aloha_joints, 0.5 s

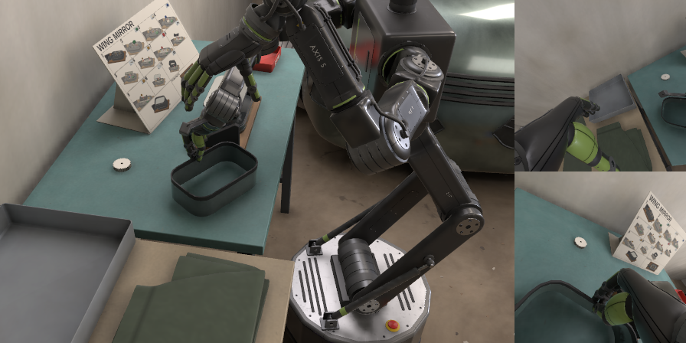R joints 82 -11 -97 59 -124 100 -59, 532 65 896, -3 2 -100, 64 -77 -3, 0, tips 15 39 124, 23 51 125, 6 51 125, -10 42 56, -22 42 51. L joints 103 62 -50 92 79 -109 24, 459 383 1272, 0 0 -100, -100 0 0, 96, tips 15 12 123, 21 -106 124, 4 -106 125, -13 -107 122, -28 -104 102. Torso joints 433. Base. Camera 467 1227 1791, -7 -77 -63, -100 8 1
[1.796, 1.078, -0.868, 1.604, 1.376, -1.898, 0.424, 1.00, 0.015, 0.012, 0.123, 0.021, -0.106, 0.124, 0.004, -0.106, 0.125, -0.013, -0.107, 0.122, -0.028, -0.104, 0.102, 1.426, -0.195, -1.700, 1.034, -2.164, 1.743, -1.032, 0.00, 0.015, 0.039, 0.124, 0.023, 0.051, 0.125, 0.006, 0.051, 0.125, -0.010, 0.042, 0.056, -0.022, 0.042, 0.051, 0.433, 0.000, 0.000, 0.000]

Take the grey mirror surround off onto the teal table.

[1.796, 1.078, -0.868, 1.604, 1.376, -1.898, 0.424, 1.00, 0.015, 0.012, 0.123, 0.021, -0.106, 0.124, 0.004, -0.106, 0.125, -0.013, -0.107, 0.122, -0.028, -0.104, 0.102, 1.407, -0.205, -1.713, 1.011, -2.171, 1.727, -1.026, 0.00, 0.023, 0.085, 0.094, 0.017, 0.027, 0.112, 0.004, 0.029, 0.110, -0.010, 0.042, 0.057, -0.022, 0.042, 0.051, 0.433, 0.000, 0.000, 0.000]
